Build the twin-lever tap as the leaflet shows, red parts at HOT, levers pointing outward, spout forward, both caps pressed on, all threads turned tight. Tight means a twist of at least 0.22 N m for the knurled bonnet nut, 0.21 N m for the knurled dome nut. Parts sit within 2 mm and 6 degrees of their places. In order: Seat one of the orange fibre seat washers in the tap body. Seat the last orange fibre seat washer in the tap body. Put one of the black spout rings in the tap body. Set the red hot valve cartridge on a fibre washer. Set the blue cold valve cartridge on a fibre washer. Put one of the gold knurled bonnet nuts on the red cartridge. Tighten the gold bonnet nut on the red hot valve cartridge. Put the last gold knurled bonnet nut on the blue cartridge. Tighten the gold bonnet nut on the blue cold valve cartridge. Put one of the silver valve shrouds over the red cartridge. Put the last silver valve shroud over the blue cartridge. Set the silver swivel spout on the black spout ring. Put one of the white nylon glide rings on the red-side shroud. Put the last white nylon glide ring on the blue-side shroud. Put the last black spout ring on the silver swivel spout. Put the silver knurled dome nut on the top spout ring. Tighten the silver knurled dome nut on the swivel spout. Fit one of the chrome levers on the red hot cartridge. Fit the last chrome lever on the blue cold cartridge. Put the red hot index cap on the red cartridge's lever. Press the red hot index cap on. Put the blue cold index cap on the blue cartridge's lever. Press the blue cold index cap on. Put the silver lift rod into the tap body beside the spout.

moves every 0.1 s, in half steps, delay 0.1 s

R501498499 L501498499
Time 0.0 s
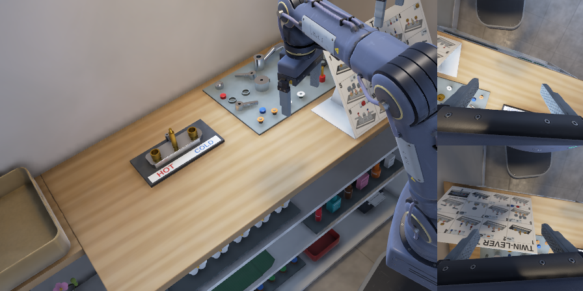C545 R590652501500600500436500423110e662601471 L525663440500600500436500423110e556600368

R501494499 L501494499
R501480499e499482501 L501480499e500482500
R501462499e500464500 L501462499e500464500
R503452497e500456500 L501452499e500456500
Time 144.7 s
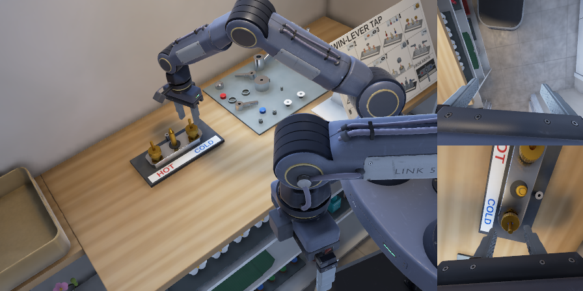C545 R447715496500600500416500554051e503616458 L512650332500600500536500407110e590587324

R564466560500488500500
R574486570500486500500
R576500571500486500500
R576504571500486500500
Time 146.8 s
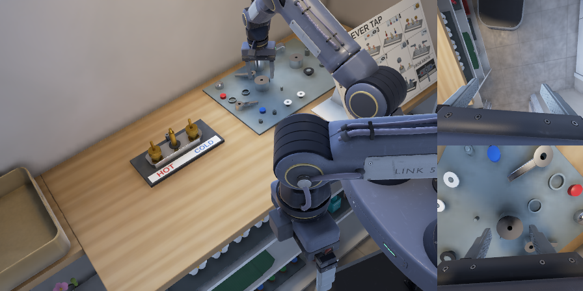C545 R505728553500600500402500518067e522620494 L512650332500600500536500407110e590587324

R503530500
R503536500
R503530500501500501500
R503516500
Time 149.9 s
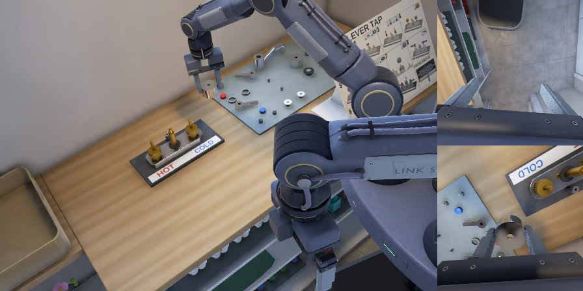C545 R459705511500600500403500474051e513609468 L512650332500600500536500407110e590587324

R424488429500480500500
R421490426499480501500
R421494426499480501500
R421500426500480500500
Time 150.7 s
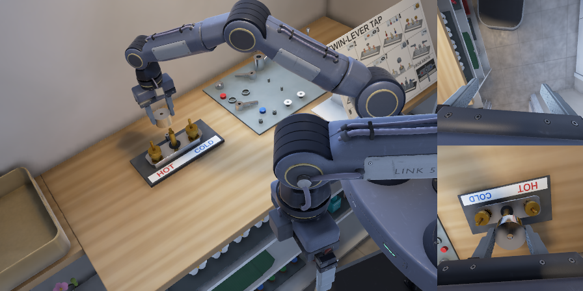C545 R425706480500600500415500447051e496627457 L512650332500600500536500407110e590587324

R465526467500488500500
R482524481499492501500
R494514492
hold
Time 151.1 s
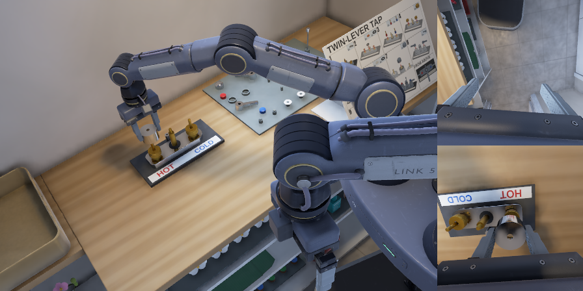C545 R418712474500600500419500441051e492635455 L512649332500600500536500407110e590587324

hold
hold
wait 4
R504506498
R504516498
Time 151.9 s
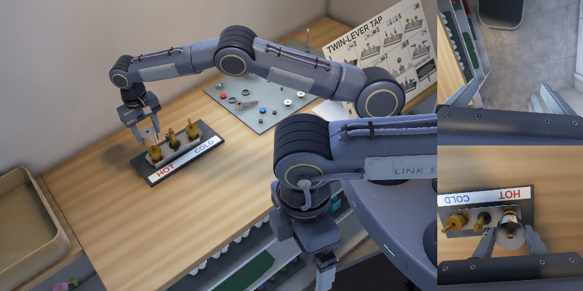C545 R418712474500600500419500441051e492635455 L512649332500600500536500407110e590587324

R504524498
R503524500501500501500
R503522500
R501520499
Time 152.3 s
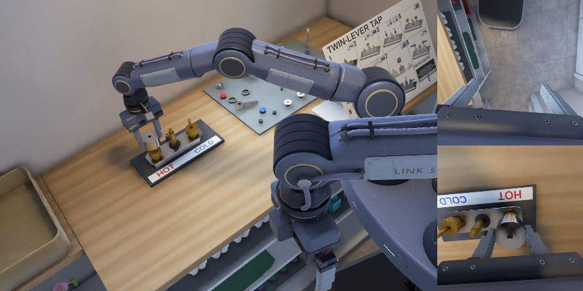C545 R418718474500600500419500441051e491637455 L512650332500600500536500407110e590587324

R503520497
R503518500
R503508500
hold
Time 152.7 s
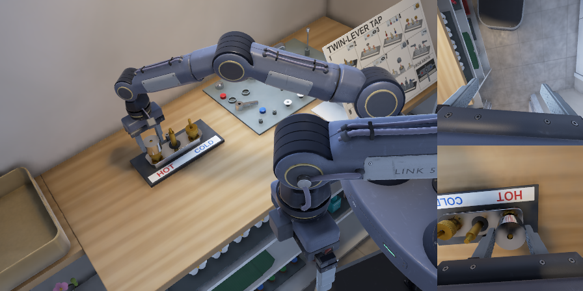C545 R418722474500600500419500441051e490639455 L512650332500600500536500407110e590587324

hold
hold
R503508500
R503518500
R503526500
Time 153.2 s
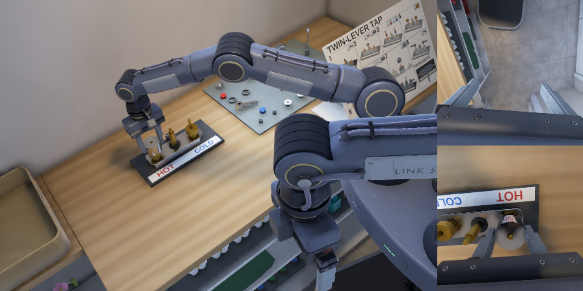C545 R418724474500600500419500441051e490640455 L512650332500600500536500407110e590587324

R501526499
R501522499
R504514498
R504506498
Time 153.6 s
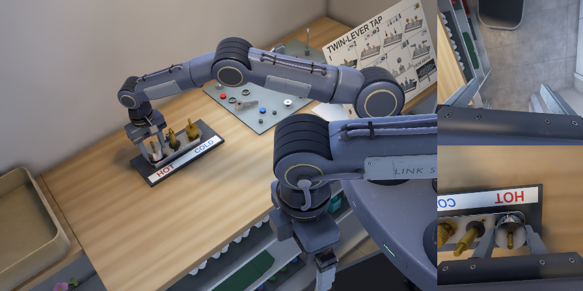C545 R418729474500600500419500441051e489642455 L512650332500600500536500407110e590587324

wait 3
R503498500500500500510
R503498500500500500509
hold
hold
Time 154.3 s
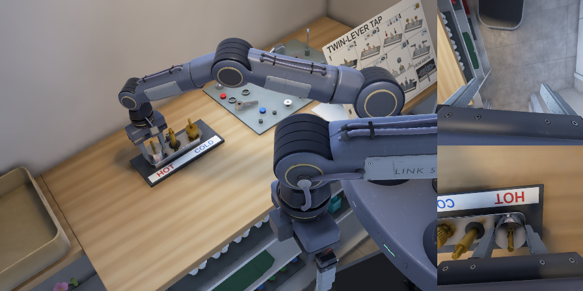C545 R418730474500600500419500441051e489643455 L512649332500600500536500407110e590587324

hold
R501496499
R501488499
R503472497
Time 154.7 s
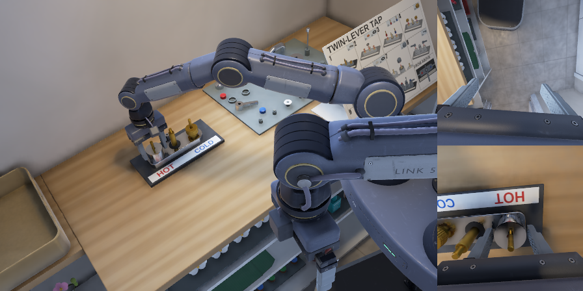C545 R418728474500600500419500441060e489642455 L512650332500600500536500407110e590587324

R504450498
R503430500
R513416504500504500506
R531412510500510500500
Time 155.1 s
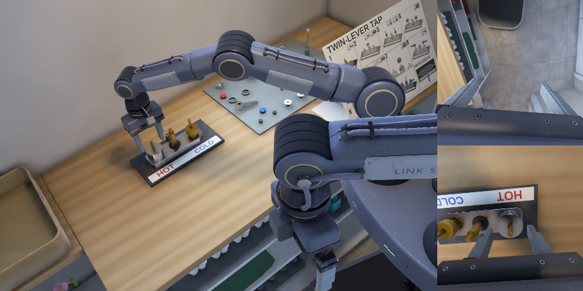C545 R418716474500600500419500442060e492635455 L512650332500600500536500407110e590587324

R556424522500514500500
R576450536500516500500
R588472547500516500500
R591486555501516499500
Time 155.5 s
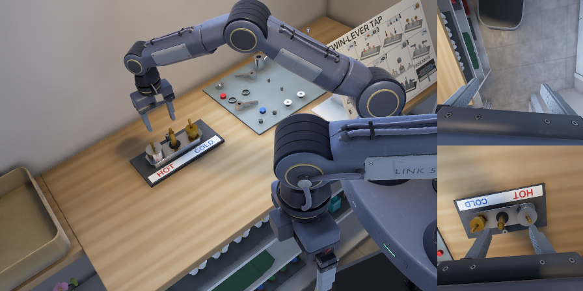C545 R433704481499600500413499451066e503617458 L512650332500600500536500407110e590587324

R591494558500516497500
R587498560499518499500
R590502565500518500500
R587504565500516500500
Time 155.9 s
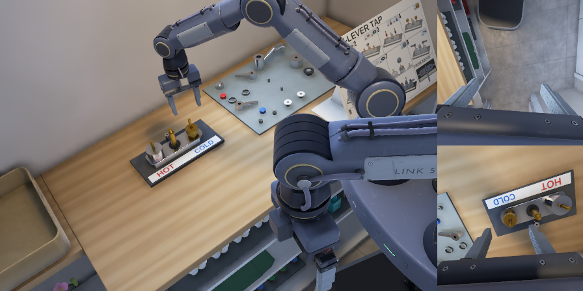C545 R454704496500600500407500464066e513607463 L512649332500600500536500407110e590587324

R585506567500516500500
R583508567500518500500
R581510566501518499500
R581510568501516499500
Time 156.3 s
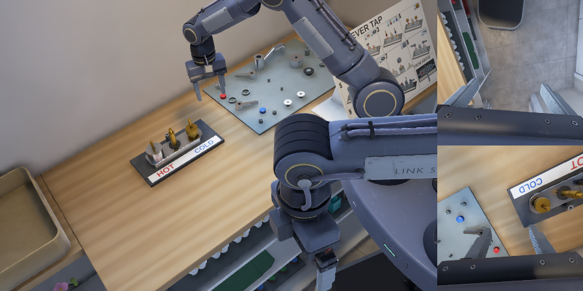C545 R472707511500600500403500477066e520603469 L512649332500600500536500407110e590587324

R581510571500516500500
R581512571500518500500
R579514571500518500500
R579514571500516500500
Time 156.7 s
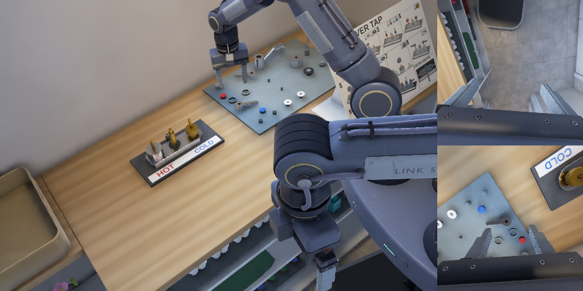C545 R486709525500600500401500488066e525603475 L512649332500600500536500407110e590587324

R579514574500516500500
R576514571500516500500
R576516571500516500500
R576516574501518499500
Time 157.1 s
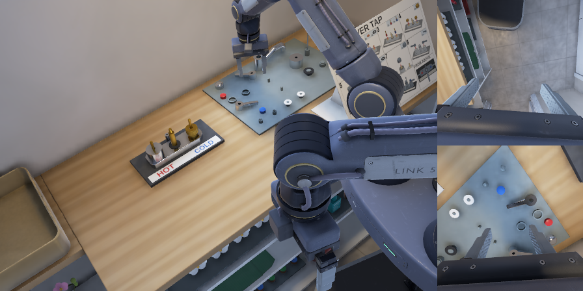C545 R502713541500600499400500500066e527607483 L512650332500600500536500407110e590587324

R576518574503518500500
R574520576501518501500
R574518576500516500500
R573520574500516500500
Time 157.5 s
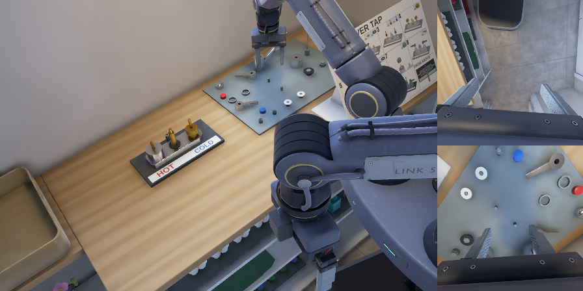C545 R518717557500600500401500513066e528614494 L512649332500600500536500407110e590587324

R571522573500516500500
R572524576500518500500
R564524569501516501500
R555526558503512500500
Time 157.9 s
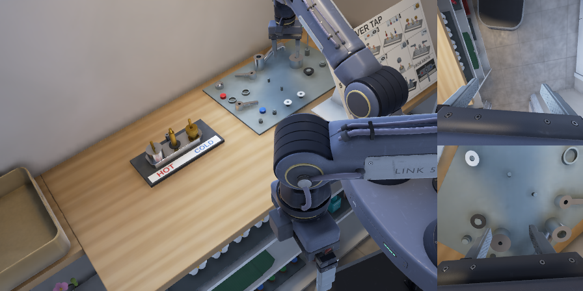C545 R534724575500600500403500526066e532625505 L512649332500600500536500407110e590587324

R544524547501510499500
R531524532500508500500
R515516517501506501500
R509506505
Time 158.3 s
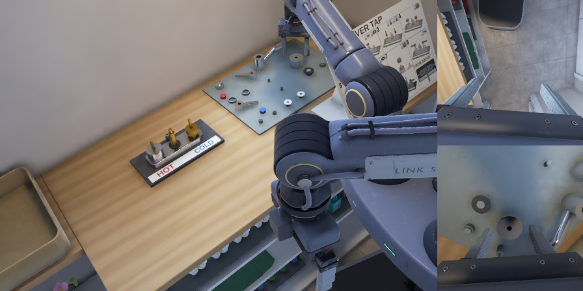C545 R539728581500600500405500531066e535633511 L512649332500600500536500407110e590587324

hold
hold
R501498499
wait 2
R500500500
hold
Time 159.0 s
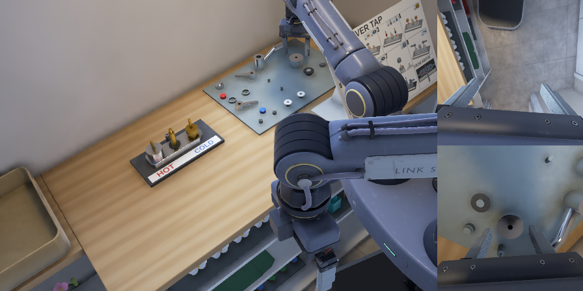C545 R539728581500600500405500531066e535633511 L512649332500600500536500407110e590587324

hold
hold
R503514497
R501530499
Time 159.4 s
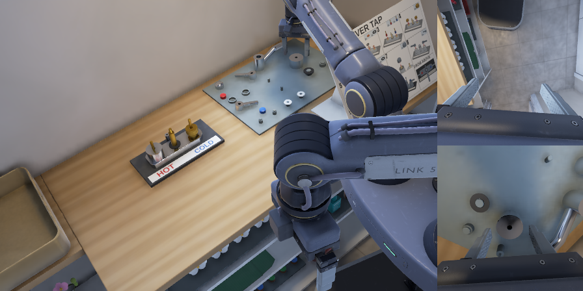C545 R539731581500600500405500531066e535634512 L512649332500600500536500407110e590587324

R501536499
R501530499
R501518499
hold
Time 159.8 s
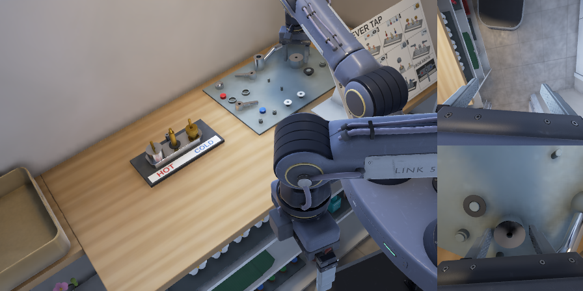C545 R539736581500600500405500531066e535638513 L512649332500600500536500407110e590587324

hold
R501498499500498500479
hold
hold
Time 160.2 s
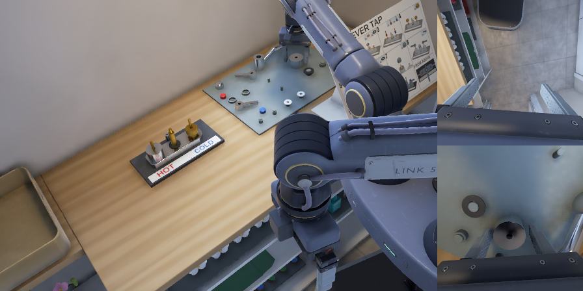C545 R539736581500600500405500530066e535638513 L512649332500600500536500407110e590587324

hold
hold
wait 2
R503498497500502500492
hold
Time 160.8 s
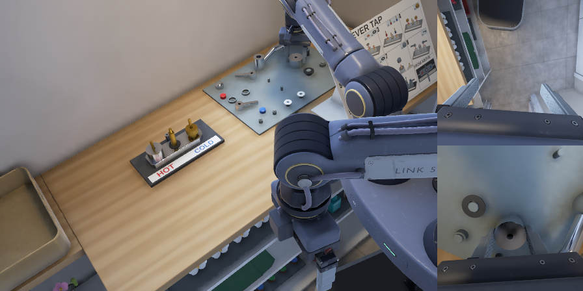C545 R539736581500600500405500530052e535638513 L512649332500600500536500407110e590587324

hold
hold
R501482499500498500500
R498464496500496500500
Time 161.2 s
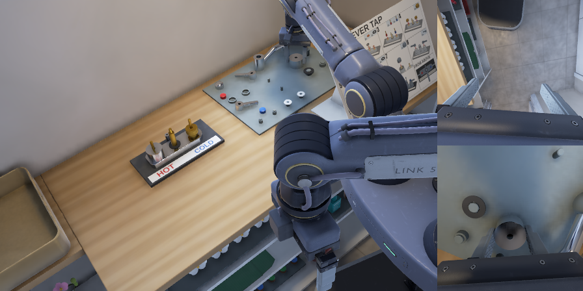C545 R539735581500600500405500531051e535637513 L512649332500600500536500407110e590587324

R482454481500492500500
R462454464500488500500
R445458448500482500500
R436462437500480500500
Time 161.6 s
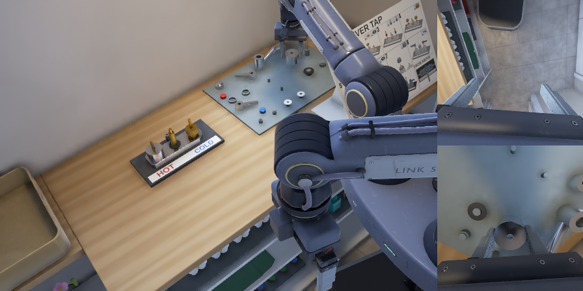C545 R532726574500600500402500522051e532627506 L512649332500600500536500407110e590587324

R430466431499478501500e470452447
R427468431499478501500
R427472431500480500500
R429474430500480500500
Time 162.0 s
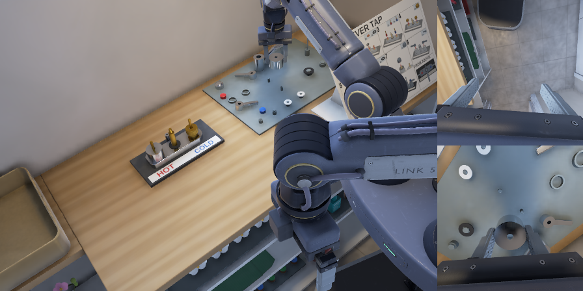C545 R514719557500600501400500505051e526617495 L512649332500600500536500407110e590587324

R427476429500478500500
R429478430500478500500
R427478431500480500500
R427478431499480501500
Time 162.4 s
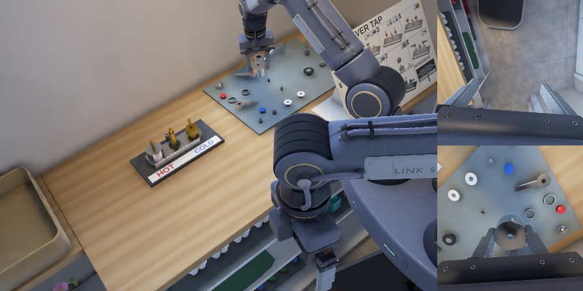C545 R500715544500600501400500490051e524610485 L512650332500600500536500407110e590587324

R427480429499478501500
R426480427500478500500
R429482430500480500500
R427484431500480500500
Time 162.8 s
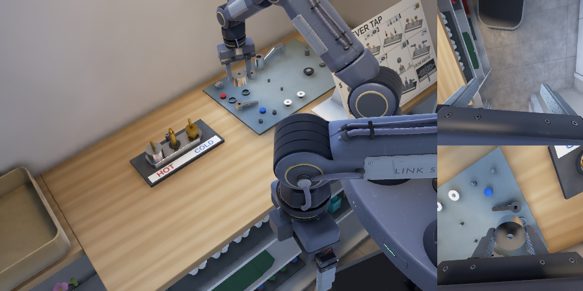C545 R481711527500600500404500473051e521607477 L512650332500600500536500407110e590587324

R426484430500478500500
R426484427499478501500
R429486430499480501500
R429488430500480500500
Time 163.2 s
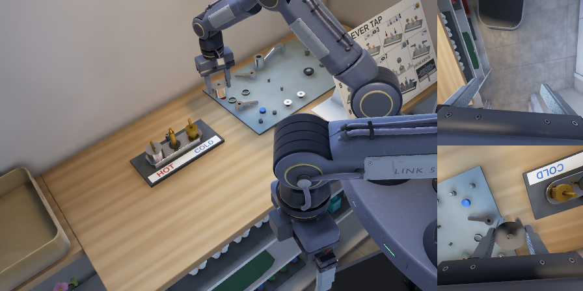C545 R465709512500600500409500458051e517607471 L512649332500600500536500407110e590587324

R429494430500478500500
R429496430500478500500
R436500440500482500500
R449506449499486501500
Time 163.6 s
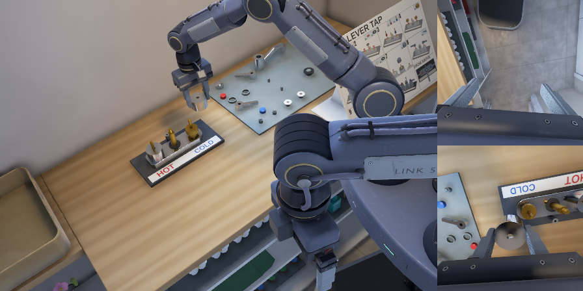C545 R452708500501600500416501446051e510611466 L512650332500600500536500407110e590587324

R464514463499488501500
R480516478500492500500
R493510490500496500500
hold
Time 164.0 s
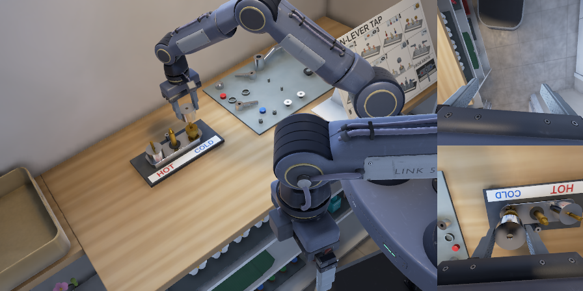C545 R446712494500600500419500441051e507614464 L512650332500600500536500407110e590587324

hold
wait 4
R504496498
hold
hold
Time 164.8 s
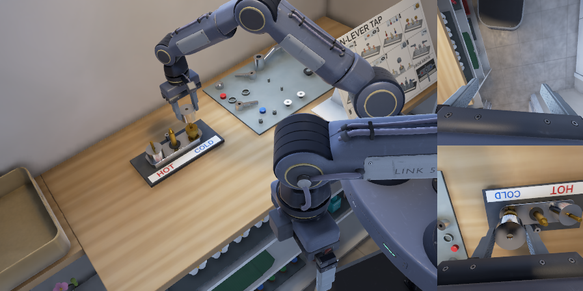C545 R446711494500600500419500441051e507614464 L512649332500600500536500407110e590587324

hold
R501508499
R501518499501500501500
R503524500
R503522500
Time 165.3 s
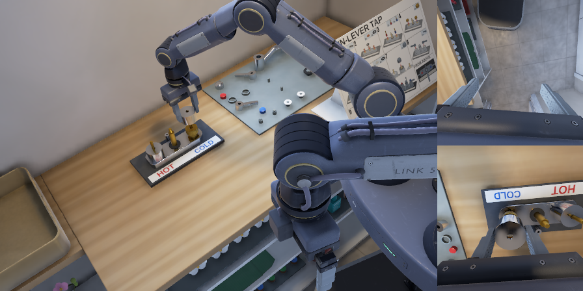C545 R446715494500600500419500441051e506615464 L512650332500600500536500407110e590587324

R503522500
R503522500
R503522500
R501518499
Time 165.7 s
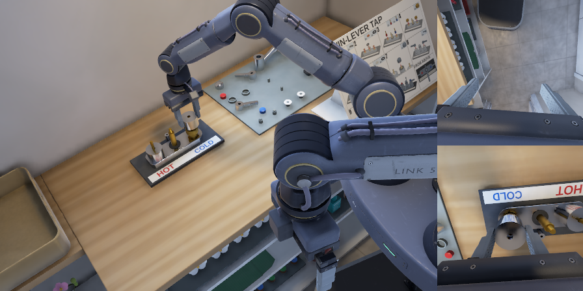C545 R446721495500600500419500441051e504618465 L512650332500600500536500407110e590587324

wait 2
R504498498
hold
R504500498
R504508498
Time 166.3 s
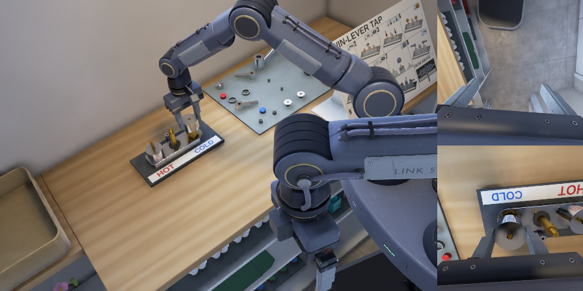C545 R446722495500600500419500441051e503618465 L512650332500600500536500407110e590587324

R504518498
R503524497
R503526497
R504522498
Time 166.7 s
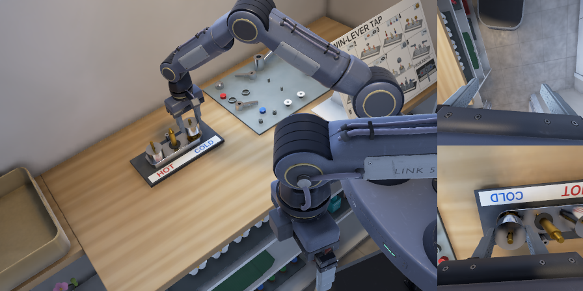C545 R446727495500600500419500441051e502621465 L512650332500600500536500407110e590587324

R504516498
R504508498
hold
R503498497
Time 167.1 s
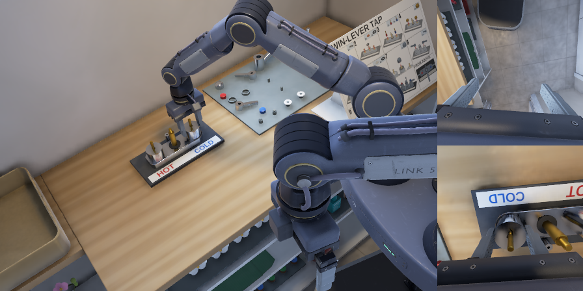C545 R446730495500600500419500441051e501623465 L512649332500600500536500407110e590587324

hold
R503498497500500500510
R503498497500500500509
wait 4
R503494500
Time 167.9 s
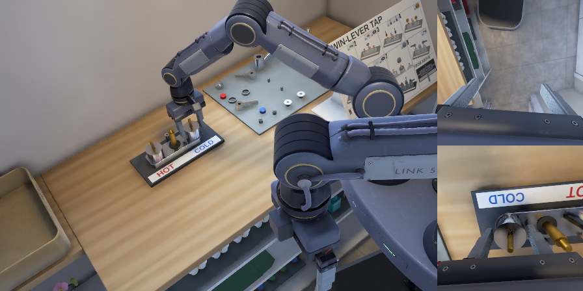C545 R446730494500600500419500441060e501623465 L512650332500600500536500407110e590587324

R503480500
R503460500
R501438499
R506424503500498500494
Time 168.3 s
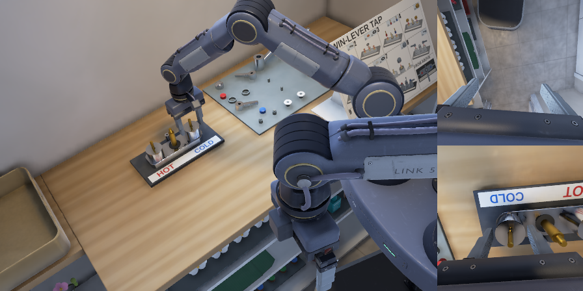C545 R446724494500600500419500441060e503618465 L512650332500600500536500407110e590587324

R527428515500484500500
R550440528499470501500
R565464545499464501500
R570480560500462500500
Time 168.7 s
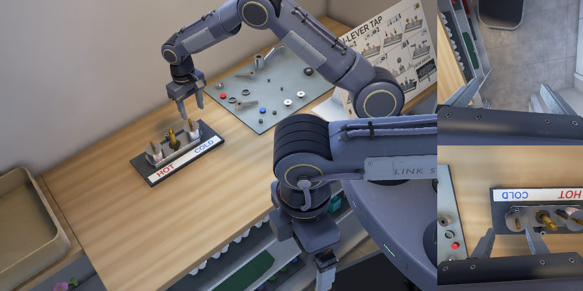C545 R455710500499600500431499427054e513609468 L512649332500600500536500407110e590587324

R567494566500462500500
R566498570500462500500
R563500573500462500500
R560502576499462501500
